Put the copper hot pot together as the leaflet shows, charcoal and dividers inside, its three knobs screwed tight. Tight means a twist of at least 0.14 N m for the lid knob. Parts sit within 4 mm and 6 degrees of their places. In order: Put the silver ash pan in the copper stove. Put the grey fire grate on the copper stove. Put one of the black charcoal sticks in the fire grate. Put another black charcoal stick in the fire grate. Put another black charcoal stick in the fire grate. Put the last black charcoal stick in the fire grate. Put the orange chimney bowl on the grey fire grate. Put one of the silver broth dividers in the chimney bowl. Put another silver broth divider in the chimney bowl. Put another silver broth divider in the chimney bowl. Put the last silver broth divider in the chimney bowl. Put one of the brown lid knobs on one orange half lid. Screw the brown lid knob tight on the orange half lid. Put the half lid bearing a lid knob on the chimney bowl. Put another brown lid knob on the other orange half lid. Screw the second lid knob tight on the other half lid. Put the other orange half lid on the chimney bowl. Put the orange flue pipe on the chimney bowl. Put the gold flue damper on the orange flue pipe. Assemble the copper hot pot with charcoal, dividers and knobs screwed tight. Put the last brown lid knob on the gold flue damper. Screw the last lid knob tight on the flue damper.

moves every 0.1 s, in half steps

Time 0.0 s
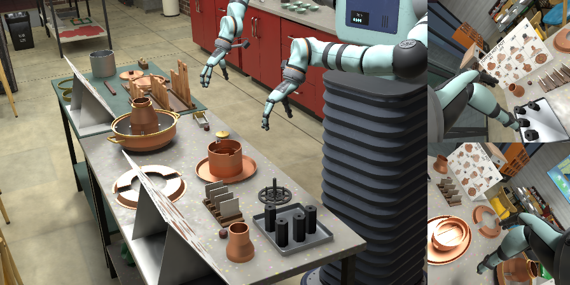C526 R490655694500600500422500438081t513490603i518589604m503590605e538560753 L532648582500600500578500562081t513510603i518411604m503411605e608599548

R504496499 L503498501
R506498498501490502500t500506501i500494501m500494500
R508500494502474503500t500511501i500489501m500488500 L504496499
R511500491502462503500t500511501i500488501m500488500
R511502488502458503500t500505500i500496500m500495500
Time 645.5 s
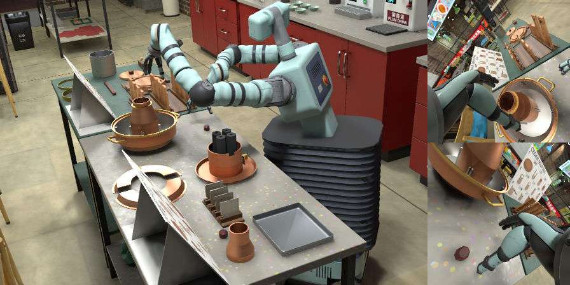C526 R469714770500600500405500532081t513489603i518589604m504590605e512672836 L431658735500600501564500423081t513511603i518411604m503410606e479655668

B522478502
B524476502
B518481502
hold
hold
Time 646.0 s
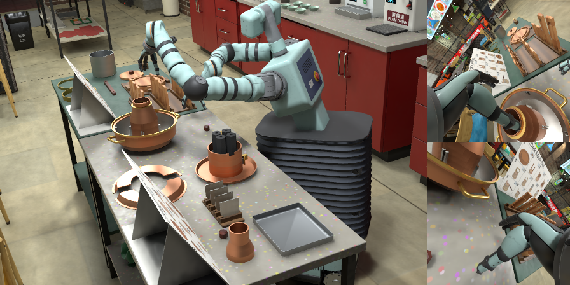C526 R463715784501600499405501532081t513489603i518589604m504590605e506672847 L425658750501600500565499424081t513511603i518411604m503410606e475655679

hold
hold
hold
hold
hold
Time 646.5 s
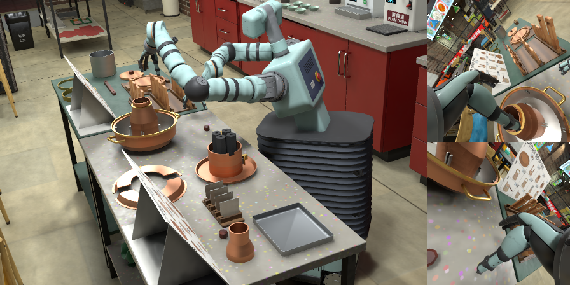C526 R464714783500600500405500532081t513489603i518589604m504590605e506672847 L425658748501600500565500424081t513511603i518411604m503410606e475655680

hold
hold
hold
hold
hold
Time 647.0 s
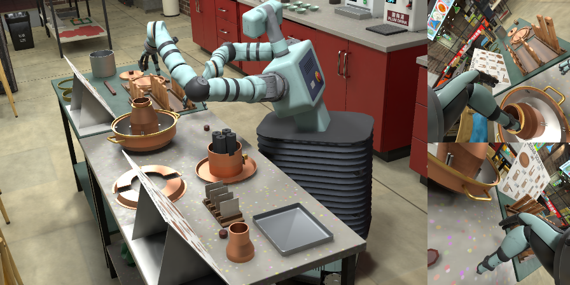C526 R464714782500600500405500532081t513489603i518589604m504590605e506672847 L426658747501600501565500424081t513511603i518411604m503410606e475655679

hold
hold
hold
hold
hold
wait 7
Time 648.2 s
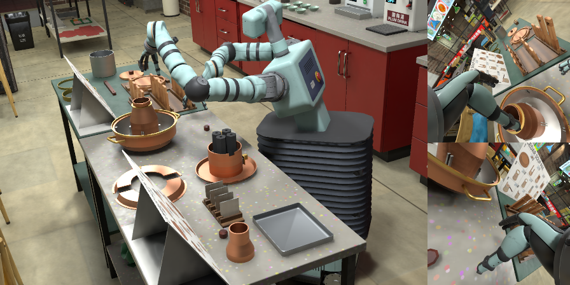C526 R464714782500600500405500532081t513489603i518589604m504590605e506672847 L426658747501600501565500424081t513511603i518411604m503410606e475655679

B496505499
B487515498
B479524497
B477526496
B482521497
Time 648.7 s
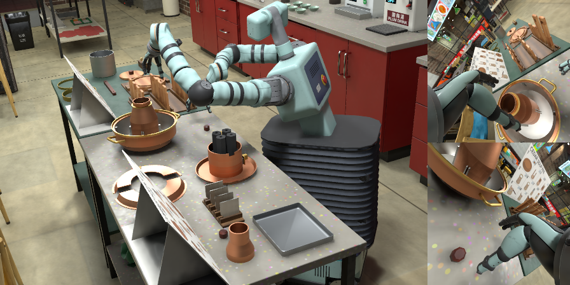C526 R469713770500600501406500533081t513489603i518589604m504590605e511672837 L430657734500600501564501423081t513511603i518411604m503410606e478655669

B491510499
hold
hold
hold
hold
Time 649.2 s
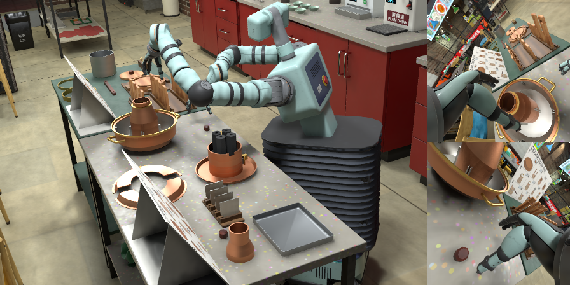C526 R469714770500600500406500533081t513489603i518589604m504590605e512672834 L430658735501600500564500423081t513511603i518411604m503410606e478655667

hold
hold
hold
hold
hold
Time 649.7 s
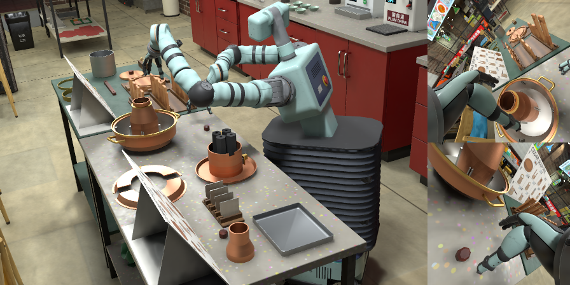C526 R469714770500600500406500533081t513489603i518589604m504590605e512672834 L430658735501600500564500423081t513511603i518411604m503410606e479655666

hold
hold
hold
B501499500
B506493501
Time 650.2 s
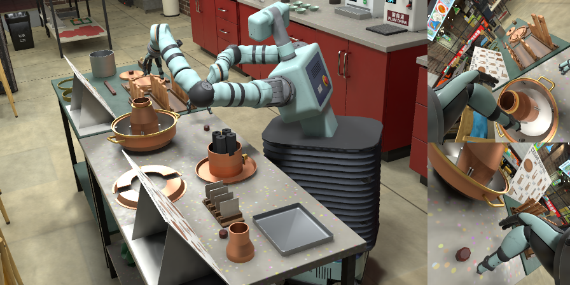C526 R469714770500600500406500533081t513489603i518589604m504590605e512672834 L430658735500600501564500423081t513511603i518411604m503410606e479655666

B515482502
B521474503
B522474503
B515481502
hold
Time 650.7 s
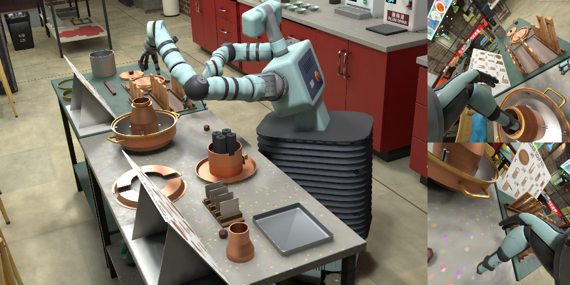C526 R464715785501600499405501532081t513489603i518589604m504590605e507672848 L425658750501600500565499424081t513511603i518411604m503410606e475655680

hold
hold
hold
hold
hold
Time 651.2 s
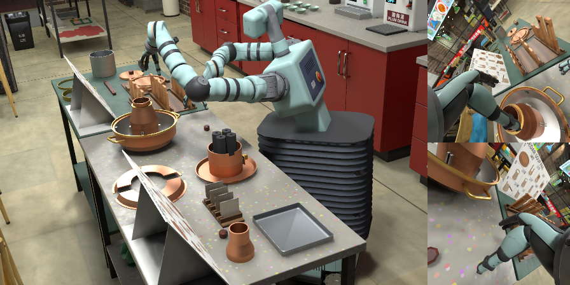C526 R465714783500600500405500532081t513489603i518589604m504590605e507672848 L426658748501600500565500424081t513511603i518411604m503410606e475655680

hold
hold
hold
hold
hold
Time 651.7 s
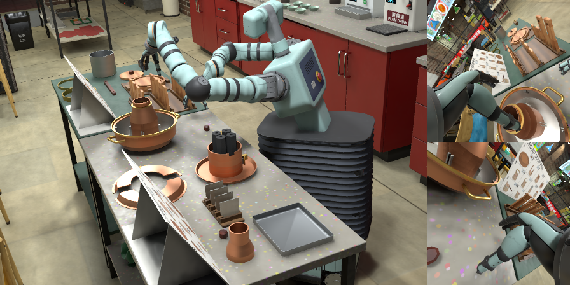C526 R465714783500600500405500532081t513489603i518589604m504590605e507672847 L426658747501600501565500424081t513511603i518411604m503410606e475655680

hold
hold
hold
hold
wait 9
B497504500
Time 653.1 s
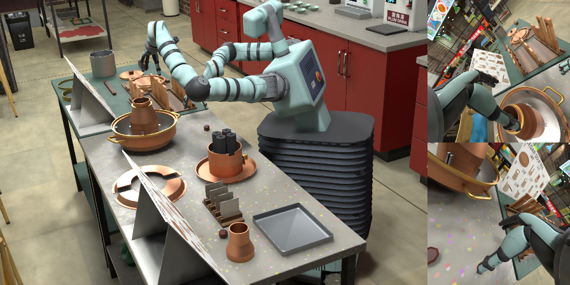C526 R465714783500600500405500532081t513489603i518589604m504590605e507672847 L426658747501600501565500424081t513511603i518411604m503410606e475655680

B489514499
B481524498
B478527498
B482522499
hold
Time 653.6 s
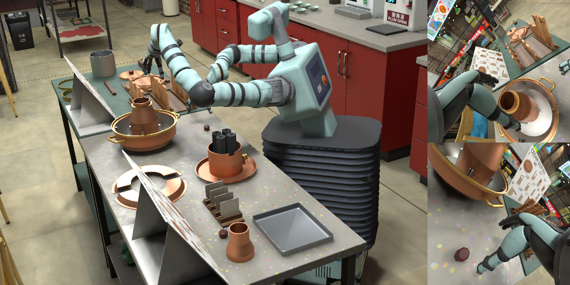C526 R469713768500600501405499532081t513489603i518589604m504590605e511672834 L431657732500600501564501423081t513511603i518411604m503410606e479655666

hold
hold
hold
hold
hold
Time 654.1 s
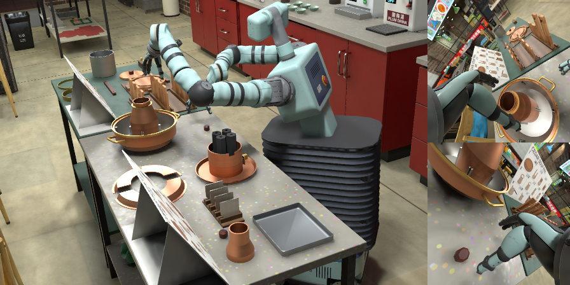C526 R469714770500600500405500532081t513489603i518589604m504590605e511672834 L430658734500600500564500423081t513511603i518411604m503410606e479655666

hold
hold
hold
hold
hold
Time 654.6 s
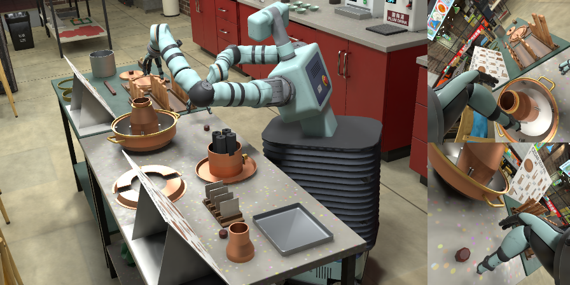C526 R469714770500600500405500532081t513489603i518589604m504590605e512672834 L430658734501600500564500423081t513511603i518411604m503410606e479655666

hold
hold
hold
B505494500
B515483500
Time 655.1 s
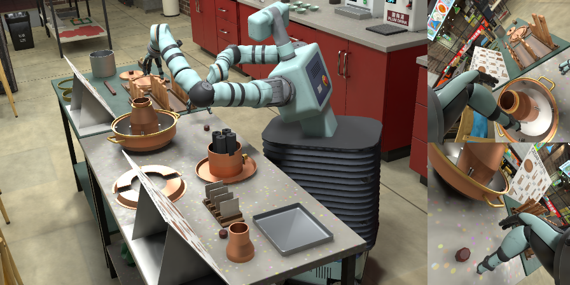C526 R469714770500600500405500532081t513489603i518589604m504590605e511672835 L430658734500600501564500423081t513511603i518411604m503410606e478655668

B522475501
B522474500
B515482500
hold
hold
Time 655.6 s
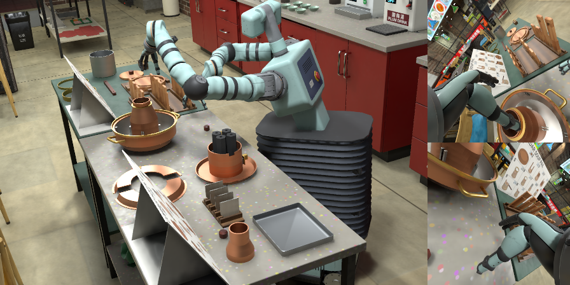C526 R464715785501600499405501532081t513489603i518589604m504590605e507672848 L425658751501600499564499423081t513511603i518411604m503410606e475655680

hold
hold
hold
hold
hold
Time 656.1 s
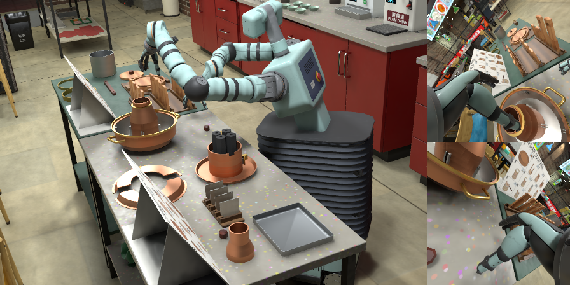C526 R464714784500600500405500532081t513489603i518589604m504590605e507672848 L425658748501600500564500424081t513511603i518411604m503410606e474655680

hold
hold
hold
hold
hold
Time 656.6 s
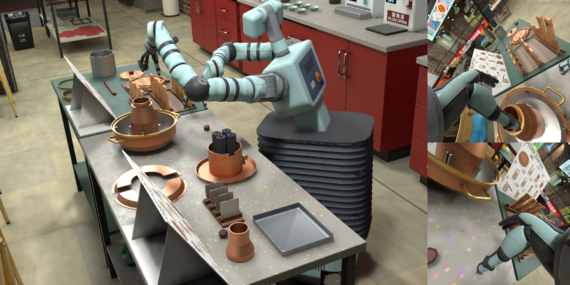C526 R464714783500600500405500532081t513489603i518589604m504590605e507672848 L426658748501600500564500424081t513511603i518411604m503410606e475655680

hold
hold
hold
hold
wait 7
B499501500
